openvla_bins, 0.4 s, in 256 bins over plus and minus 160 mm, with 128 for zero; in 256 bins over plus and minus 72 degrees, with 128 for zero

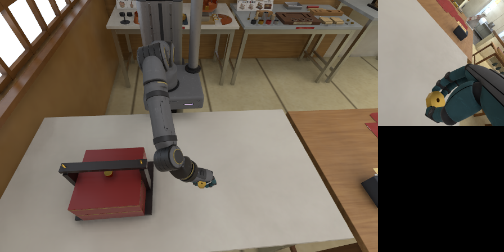R 46 201 656, -3 65 76, 100 2 3, 22, tips 12 21 104, 21 55 105, 6 56 105. Base. Camera 754, 4 -64 -77

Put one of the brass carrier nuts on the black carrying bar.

62 82 91 128 116 113 22 128 128 128 128 128 128 128 128 128 128 128 128
